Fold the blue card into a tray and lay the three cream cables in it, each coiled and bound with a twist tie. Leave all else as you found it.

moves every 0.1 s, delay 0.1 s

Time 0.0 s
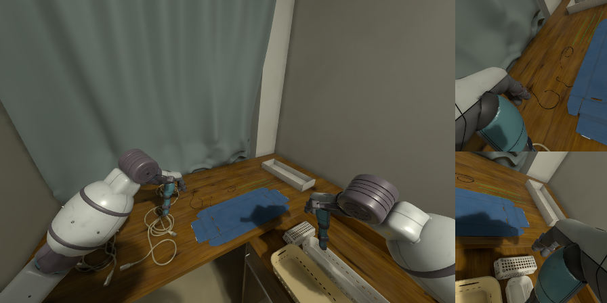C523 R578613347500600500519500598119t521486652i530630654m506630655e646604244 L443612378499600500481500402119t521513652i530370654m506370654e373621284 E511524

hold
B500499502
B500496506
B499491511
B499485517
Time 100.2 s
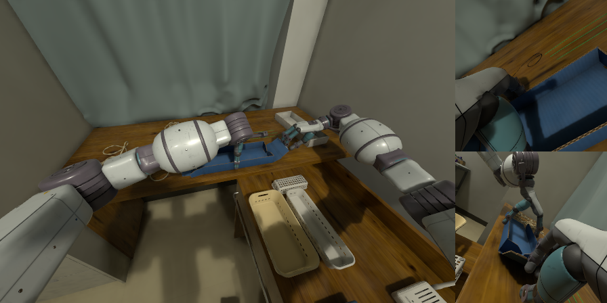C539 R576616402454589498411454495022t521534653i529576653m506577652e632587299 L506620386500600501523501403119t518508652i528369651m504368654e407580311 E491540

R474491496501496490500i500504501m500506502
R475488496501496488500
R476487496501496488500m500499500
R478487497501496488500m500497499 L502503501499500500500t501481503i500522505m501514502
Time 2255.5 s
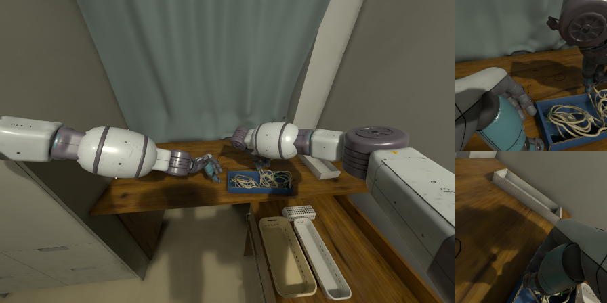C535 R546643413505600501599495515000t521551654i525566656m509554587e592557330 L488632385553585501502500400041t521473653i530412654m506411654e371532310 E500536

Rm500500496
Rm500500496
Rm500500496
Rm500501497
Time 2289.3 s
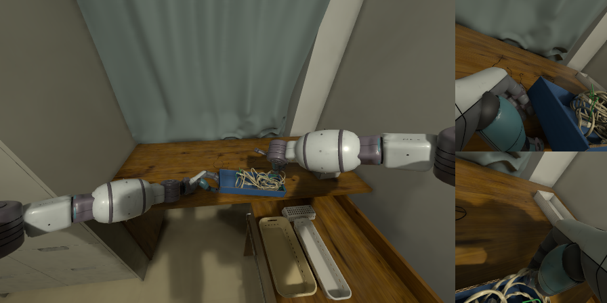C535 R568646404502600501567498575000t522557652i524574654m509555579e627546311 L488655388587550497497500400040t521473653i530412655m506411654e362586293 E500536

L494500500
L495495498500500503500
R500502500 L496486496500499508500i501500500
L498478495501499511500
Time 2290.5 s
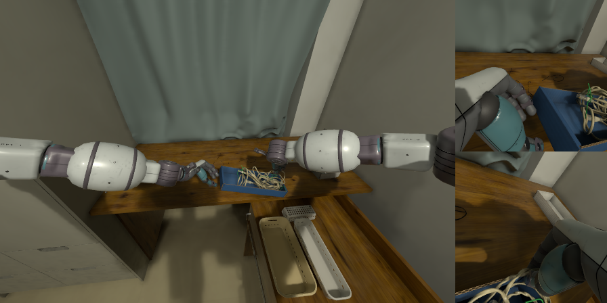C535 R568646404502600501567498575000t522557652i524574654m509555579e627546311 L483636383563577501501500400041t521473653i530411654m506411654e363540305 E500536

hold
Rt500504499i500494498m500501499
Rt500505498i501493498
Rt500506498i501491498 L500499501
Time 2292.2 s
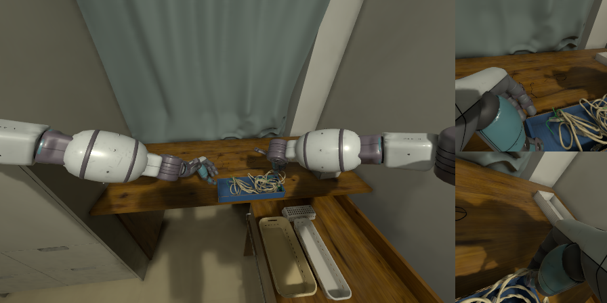C535 R568645403502600501567499575000t522556652i524574654m509556578e627546311 L482633382557582501502500400041t521473653i530411655m506411654e367530306 E500536

R500495500m500499502
Rt500502499i500497499m500499503
R500499500
hold
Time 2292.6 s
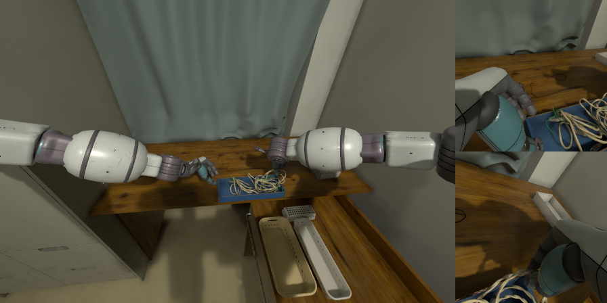C535 R568643403502600501567498575000t522555652i524574654m509555581e628545310 L482633382557582501502500400041t521473653i530411655m506411654e367530306 E500536

hold
Lt500501501i499498501m500501500
Lt500510502i498488502m500511495
Lt500524502i495474501m501526475
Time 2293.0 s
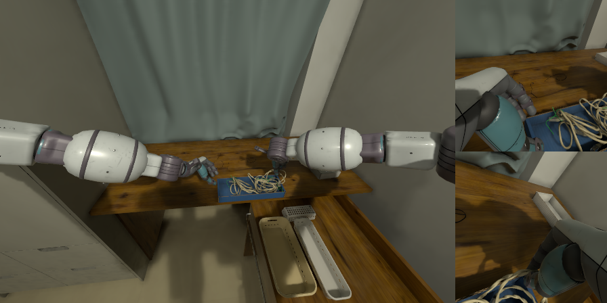C535 R568643403502600501567499575000t522555652i524573654m509555581e628545310 L482633382557582501502500400042t521473653i530410655m506412654e366530306 E500536

Lt500533499i493467498m503533451
Lt501530498i494471496m503523451
Lt500520497
Lm500500485
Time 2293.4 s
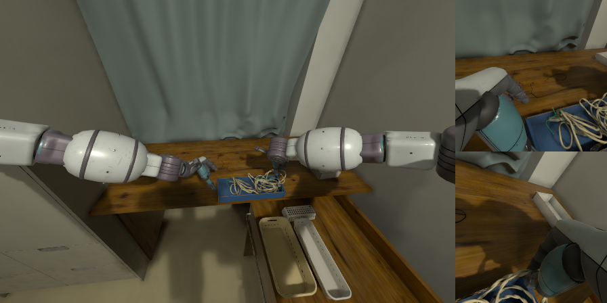C535 R568643403502600501567499575000t522555652i524573654m509555581e628545310 L482633382557582501502500400078t521508653i523374654m508446603e366530306 E500536

Lt500503499m500499493
hold
L502500500501501501500t500496501i499503501
L507499501503503504500t500492501i499506502e504503504
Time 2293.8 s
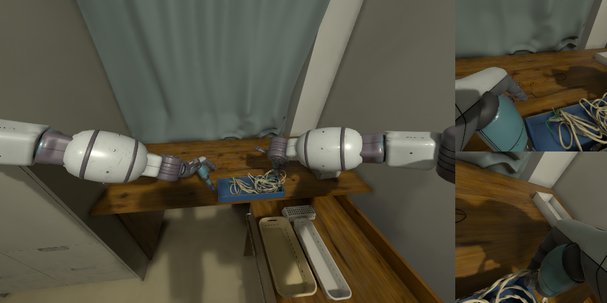C535 R568643403502600501567499575000t522555652i524573654m509555581e628545310 L482633382557582501502500400085t521513652i522370653m508445593e366530306 E500536

L511499501504505506500t500489501i499510502e505505505
L512499500505506507500t500488500i500511501e505507505
L512498501505505507500t500489500i500511500e506504506
L512499500505505507500t500489500i500510499
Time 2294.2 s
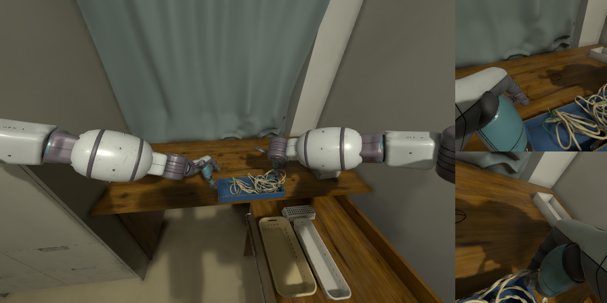C535 R568643404502600501567498575000t522555652i524573654m509555581e628545310 L486633382551586502495505400068t521502653i521381655m508445593e368531308 E500536

L512498500505505506500t500489500i500510500
L512497501505506506500t500489500i500510500
R500500500 L511500500505506507500t500489500i500511500
L512499500505505507500t500489500i500511500
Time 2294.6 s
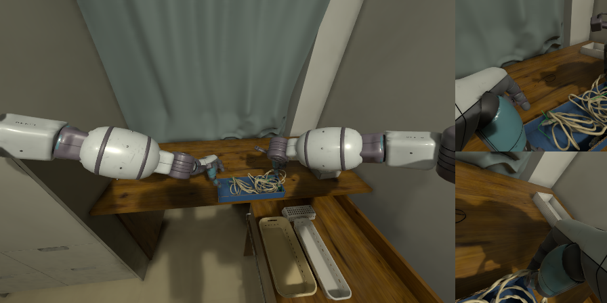C535 R568643403502600501567499575000t522555652i524573654m509555581e628545310 L491632382542591505485512402046t521487653i521395655m508445593e372530311 E500536

L512499500505505507500t500491500i500511500e509501507
L512498501505505506500t500491500i501511500e508504506
L511500500505505506500t500491500i501511500e510500507
L511499500505505506500t500492500i500505500e513494508
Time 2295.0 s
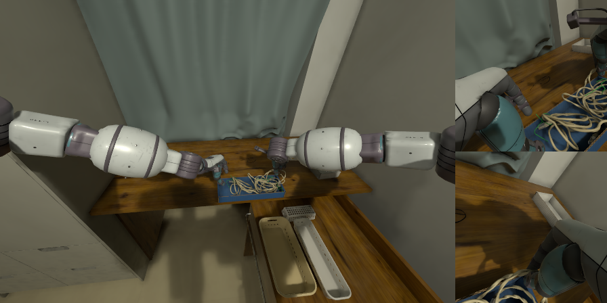C535 R568643403502600501567499575000t522555652i524573654m509555581e628545311 L496632383534594509477518404028t521476653i522409655m508446593e377530315 E500536

L512499500505506507500t500498500i500504500e514493509
Re499497501 L512498500505506507500t500502500i500501500
L512499500505505507500t501495499i501508499m500500499
L512497501505505506500t500499500i500501500m500501500e514495507
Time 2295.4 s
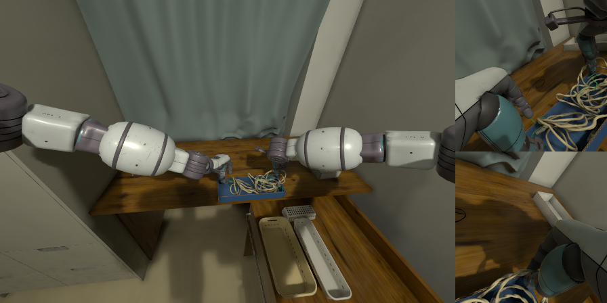C535 R568643403502600500567499575000t522555652i524573654m509555581e628545311 L499632383526596513468521408021t521471653i522414655m508446593e383527318 E500536

L511500500504505507500t501496499i501504499m500500499e509504506
L511500500505505507500t500501500i500497500m500500501e508506506
L511499500505505506500
L512499500505506506500i499497501
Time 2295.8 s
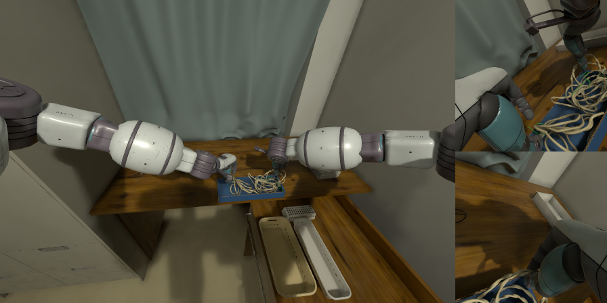C535 R568643403502600501567499575000t522555652i524573654m509555581e627544311 L504631383517597519458525413017t522469653i523417654m509446593e388527321 E500536

L510499500504505505500
L505500500502502503500
hold
hold
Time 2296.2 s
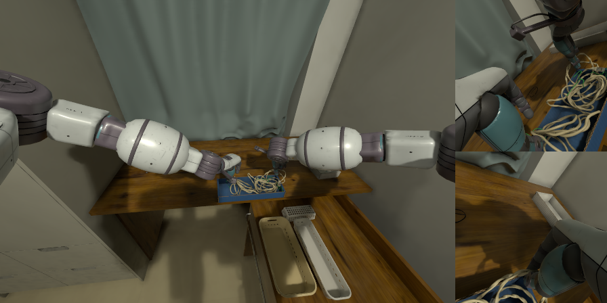C535 R568643403501600501567499575000t522555652i524573654m509555581e627544311 L507631383512597522452526416019t522469653i522414655m509446593e392526323 E500536

hold
hold
L500500500
hold
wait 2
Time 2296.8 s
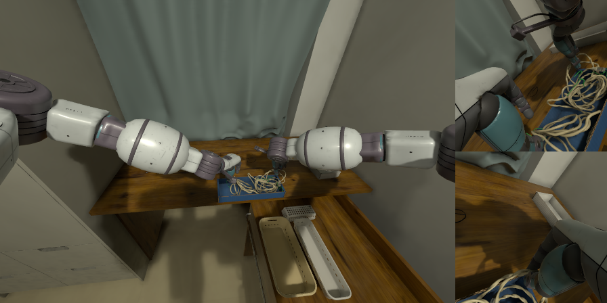C535 R568643403501600501567499575000t522555652i524573654m509555581e627544311 L507631384513597522452526416019t522469653i522414655m509446593e392526323 E500536

L501504505500507500500
L503508511500513500500
L503511513500516500500
L504510513500516500500e505500503
